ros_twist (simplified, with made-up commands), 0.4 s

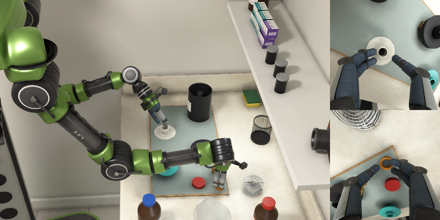R 652 -288 44, 0 0 -100, -62 -78 0, 24, tips 0 -21 146, 12 20 147, -12 20 147. L 537 57 74, 38 -14 -92, 17 -96 21, 33, tips 0 24 144, 12 -27 146, -12 -25 146. Base. Camera 104 -1242 1304, 25 72 -65, 95 -32 1

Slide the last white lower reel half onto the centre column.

right_twist: {linear: {x: 0.000, y: 0.000, z: 0.000}, angular: {x: 0.00, y: 0.00, z: 0.00}}
right_gripper: {position: 0.024}
right_thumb: {thumb_x: 0.000, thumb_y: 0.000, thumb_z: 0.000}
right_index: {index_x: 0.000, index_y: 0.000, index_z: 0.000}
right_middle: {middle_x: 0.000, middle_y: 0.000, middle_z: 0.000}
left_twist: {linear: {x: -0.001, y: 0.002, z: -0.003}, angular: {x: 0.00, y: 0.00, z: 0.00}}
left_gripper: {position: 0.040}
left_thumb: {thumb_x: 0.000, thumb_y: 0.016, thumb_z: 0.005}
left_index: {index_x: 0.000, index_y: -0.005, index_z: 0.001}
left_middle: {middle_x: 0.000, middle_y: -0.009, middle_z: 0.004}
cmd_vel: {linear: {x: 0.000, y: 0.000}, angular: {z: 0.000}}
